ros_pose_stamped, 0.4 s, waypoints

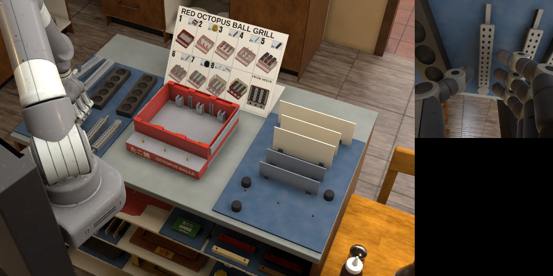R 360 421 914, -1 3 -100, 31 -95 -3, 30, tips 0 -28 175, 30 26 178, 0 26 178, -30 25 178. Base. Camera -349 -769 2146, 53 45 -72, 63 -77 -1
pose: {position: {x: 0.3603, y: 0.4209, z: 0.9139}, orientation: {x: -0.987, y: -0.158, z: 0.003, w: 0.015}}
gripper: {position: 0.0301}
thumb: {thumb_x: 0.0000, thumb_y: -0.0278, thumb_z: 0.1754}
index: {index_x: 0.0303, index_y: 0.0260, index_z: 0.1778}
middle: {middle_x: 0.0000, middle_y: 0.0256, middle_z: 0.1779}
ring: {ring_x: -0.0303, ring_y: 0.0255, ring_z: 0.1777}
base: {forward: 0.0000, left: 0.0000, turn_left: 0.000}

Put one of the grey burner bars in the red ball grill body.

pose: {position: {x: 0.3614, y: 0.4199, z: 0.8757}, orientation: {x: -0.987, y: -0.158, z: 0.003, w: 0.015}}
gripper: {position: 0.0307}
thumb: {thumb_x: 0.0000, thumb_y: -0.0278, thumb_z: 0.1758}
index: {index_x: 0.0303, index_y: 0.0265, index_z: 0.1780}
middle: {middle_x: 0.0000, middle_y: 0.0266, middle_z: 0.1780}
ring: {ring_x: -0.0303, ring_y: 0.0258, ring_z: 0.1778}
